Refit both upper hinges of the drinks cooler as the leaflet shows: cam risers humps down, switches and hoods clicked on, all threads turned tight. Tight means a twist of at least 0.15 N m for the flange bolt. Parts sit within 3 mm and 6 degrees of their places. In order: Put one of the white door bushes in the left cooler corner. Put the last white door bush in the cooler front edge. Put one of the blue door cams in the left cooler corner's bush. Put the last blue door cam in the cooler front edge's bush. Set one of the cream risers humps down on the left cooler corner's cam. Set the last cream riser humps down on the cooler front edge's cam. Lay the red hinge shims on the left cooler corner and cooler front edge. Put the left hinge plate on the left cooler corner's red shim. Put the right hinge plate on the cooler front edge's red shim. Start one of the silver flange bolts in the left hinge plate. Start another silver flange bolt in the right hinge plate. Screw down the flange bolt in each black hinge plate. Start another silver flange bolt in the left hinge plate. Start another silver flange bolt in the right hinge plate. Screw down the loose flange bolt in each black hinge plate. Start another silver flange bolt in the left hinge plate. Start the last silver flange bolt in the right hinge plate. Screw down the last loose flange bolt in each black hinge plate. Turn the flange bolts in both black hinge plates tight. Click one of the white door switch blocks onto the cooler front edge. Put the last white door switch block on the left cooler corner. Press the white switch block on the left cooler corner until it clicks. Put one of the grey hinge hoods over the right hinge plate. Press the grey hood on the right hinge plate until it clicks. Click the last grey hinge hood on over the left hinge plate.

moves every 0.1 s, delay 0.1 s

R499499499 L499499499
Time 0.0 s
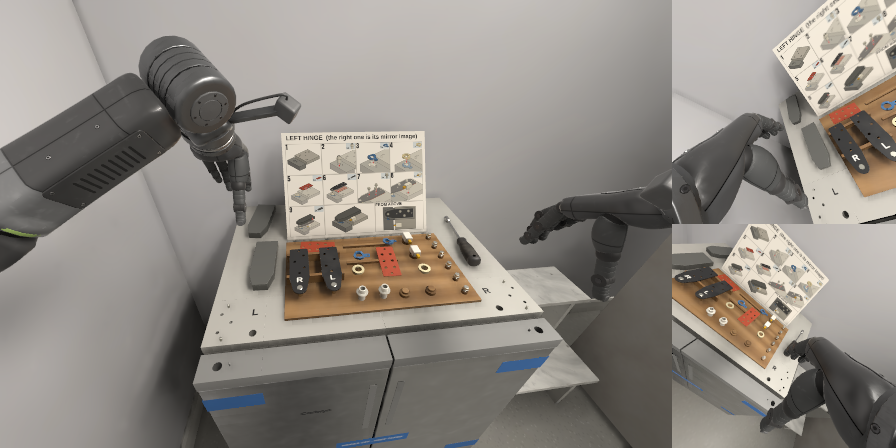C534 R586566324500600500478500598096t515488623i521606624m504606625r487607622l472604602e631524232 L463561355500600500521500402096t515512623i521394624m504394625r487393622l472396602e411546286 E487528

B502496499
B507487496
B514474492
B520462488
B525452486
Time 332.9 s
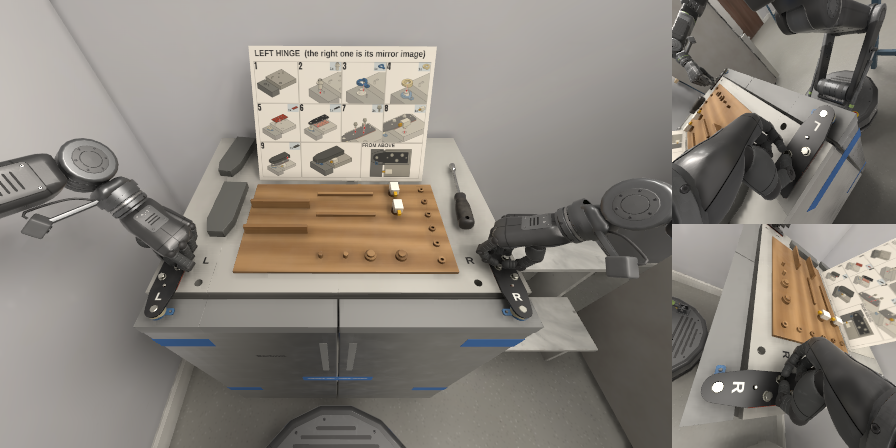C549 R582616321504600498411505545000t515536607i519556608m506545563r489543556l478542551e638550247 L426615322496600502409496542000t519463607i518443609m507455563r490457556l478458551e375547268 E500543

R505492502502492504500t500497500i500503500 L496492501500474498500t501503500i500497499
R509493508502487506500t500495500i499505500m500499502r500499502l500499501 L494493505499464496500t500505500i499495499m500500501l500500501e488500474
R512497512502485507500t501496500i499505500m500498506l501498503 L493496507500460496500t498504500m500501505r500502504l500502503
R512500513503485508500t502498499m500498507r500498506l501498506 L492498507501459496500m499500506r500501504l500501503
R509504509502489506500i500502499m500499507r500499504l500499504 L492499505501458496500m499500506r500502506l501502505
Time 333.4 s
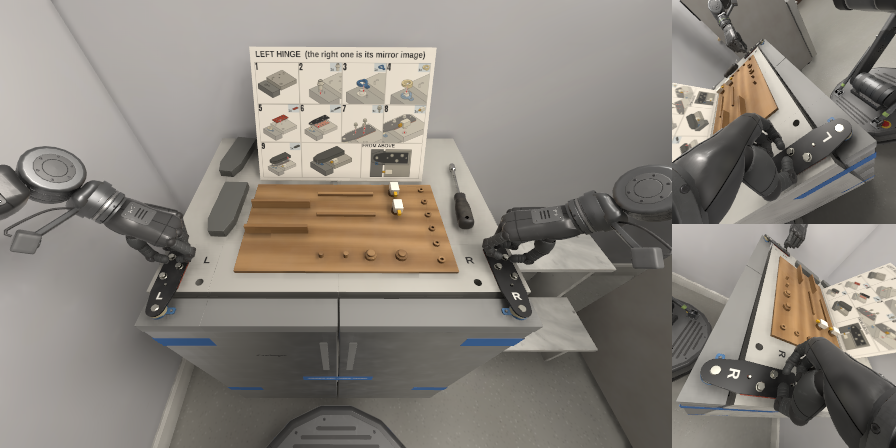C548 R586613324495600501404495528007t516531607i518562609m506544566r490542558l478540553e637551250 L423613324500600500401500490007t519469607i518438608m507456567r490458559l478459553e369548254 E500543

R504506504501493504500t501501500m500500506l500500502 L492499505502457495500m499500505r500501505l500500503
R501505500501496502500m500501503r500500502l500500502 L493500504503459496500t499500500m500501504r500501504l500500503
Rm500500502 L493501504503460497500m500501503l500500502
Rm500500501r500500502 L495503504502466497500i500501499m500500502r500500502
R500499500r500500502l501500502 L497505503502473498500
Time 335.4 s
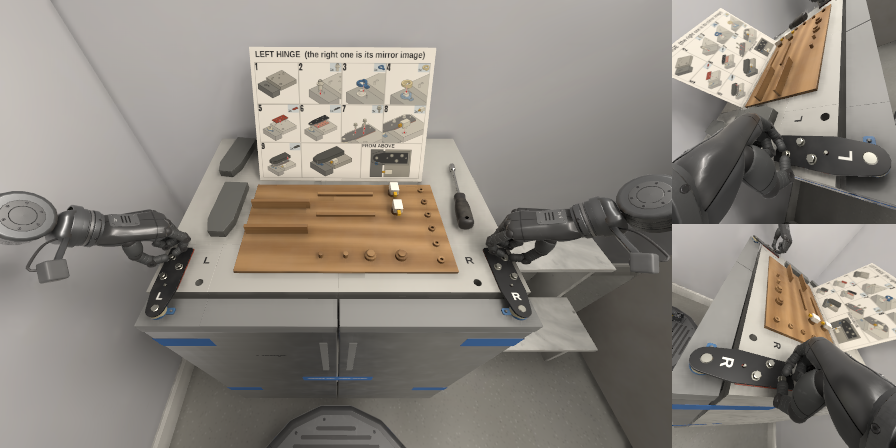C548 R587616327490599503407489536001t518533606i519556608m506543574r490540566l478539560e637552248 L420616327508600506419510442000t517465607i519443609m506456574r490460566l479461560e366552244 E500543

Rt500503498i500497497m500500499l501500499 Lt501498498i501503498m500500499r500500498l500500499
Rm500500498r500501499l501501498 Lt501496498i501504497m500500498l500500498
Rt500505499i500497498r500501498 Lr500500498
Ri501496499m500500498 Lt500497499r500500498
Rt500504499i501495498m500500498r500500498l500500499 Lm500500499l500499499
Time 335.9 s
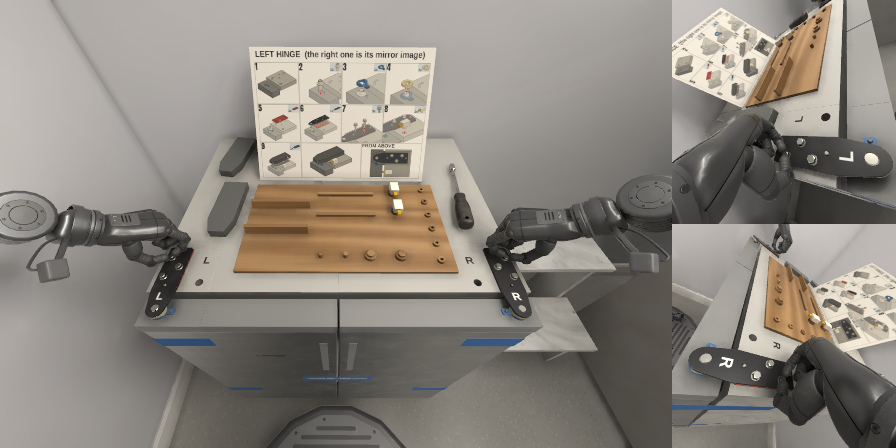C548 R587616327490599503407489536000t518534606i519555607m507543573r490541565l479540558e637552248 L420616328508600506419510441000t518465606i519444608m506456572r490460564l479461558e366552244 E500543

Rt500505498i501494497l500500499 Lt501496499i501505498m500500499
Rt500506497i501493496 Lt501496498i501506497
Rt500507497m500500499r500500499l500500499 Lt501495498i501507497m500500499r500500499l500500499
Lt500494497i501508496m500500499
Rt501508496i502491496m500500499r500500499 Lt501493497
Li502509495m500500499
Rt501510495i502490495m500500499r500501499l501500499 Lt501492496m500500499r499499499
hold
Rt500511494i501489493m500500499r500501499 Lt501491495i502511494m500500499l500500499
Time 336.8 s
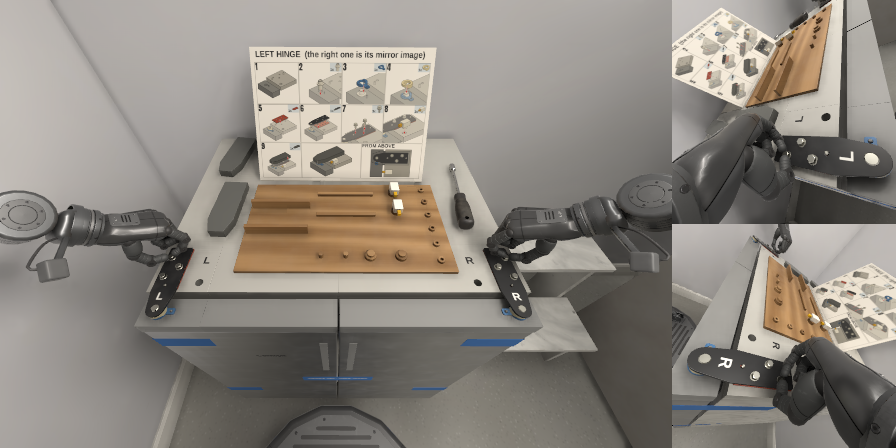C548 R587616327490599503408489537000t518534606i520555608m507543570r490541562l479540556e637552248 L420616328508600506420510441000t518465606i520444608m506456570r490459562l478460556e366552244 E500543

hold
Rt501513493m500500499r500500499 Lt501489495i500512493m500500499r500500499
Ri503488492l500501499
Lt503488494m500500499
Rt502514492i503487491m500501499r500500499 Lt505487493i502513491l501499499
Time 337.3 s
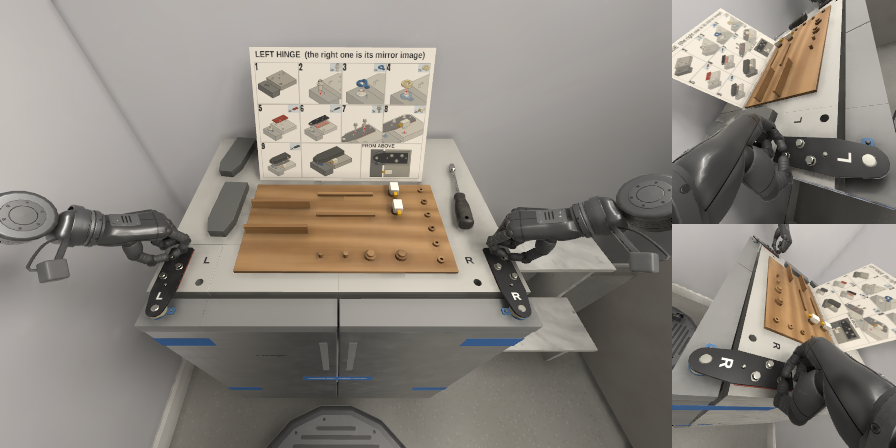C548 R587616327490599503408489537000t517534606i519555608m507543569r490541561l479540555e637552248 L420616327508600505419509442000t516464606i518444609m506456569r490459561l478460555e366552244 E500543

hold
Rt502515491i503486490
R500500499500502500500 Lt503486492i503515490m500500499r500500499
R500500499500508500500t502517491i503485490m500500499r500501499l500500499
R500500499500514500500 L499500500501501500500t503485491i504515489l500500499
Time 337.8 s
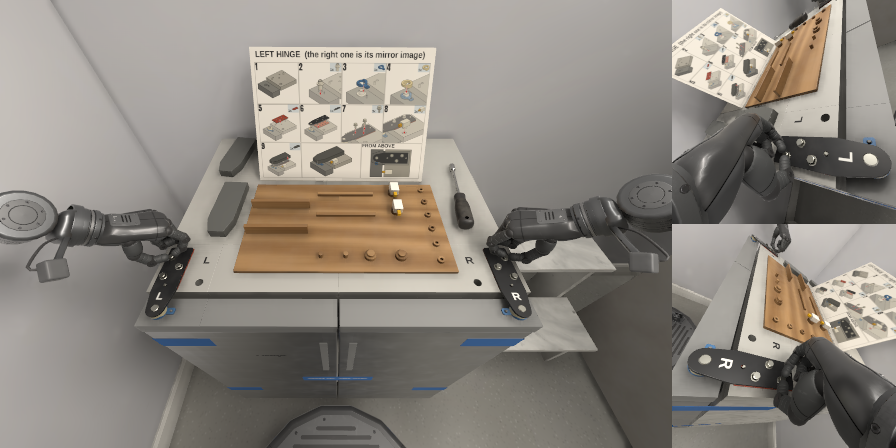C548 R587616327490599504408489539000t517534606i519555608m507544568r490541560l479541555e637552248 L420616327508600505419510442000t518464606i519444609m506456568r490459560l479459555e366552244 E500543

R500500499500517499500t502518490i503484489 L499500500501507500500
R500501499500517499500 L500500500500513499500t502484490i503516488m500500499r500499499
R500501499500517500500t504518489i504482488m500500499r500500499 L500500501500516499500
R501501499500517500500t505519488i504482487 L500500500500516500500t502483489i504518487
R501501499500517500500 L500500500500516500500
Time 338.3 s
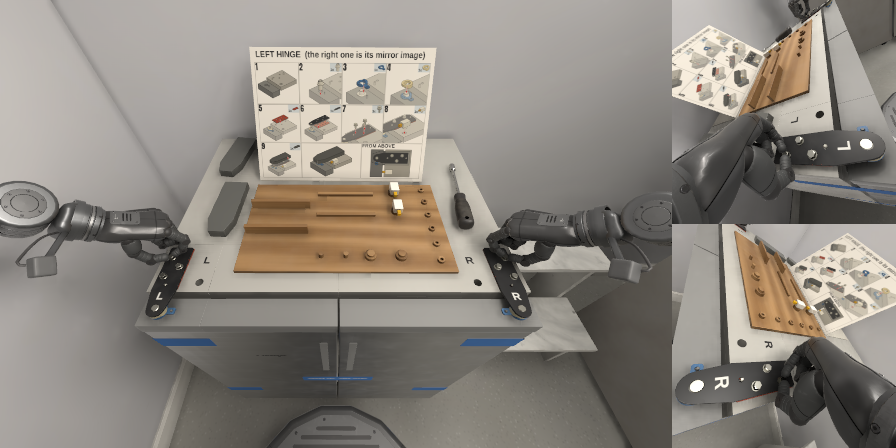C548 R587616327492600506423490563000t515535606i519555608m507544566r490542559l478541554e639553242 L420616328509599505411511456000t519464606i519444608m506456567r490458559l478459554e367552247 E500543

R501501499500517500500t506520487i505481486l500500499 L500500500500516500500t501482489i504519486r500500499
R501501499500517500500 L500500500500516500500
R501501499500518500500t506521486i505480485m500500499r500500499 L500500500500517500500t501481488i504519485m500499499l500500499
R501501499500518500500 L500500500500517500500e506496518
R501501499500518500500t507522485i505479484 L501500499500517500500t501480487i505521484
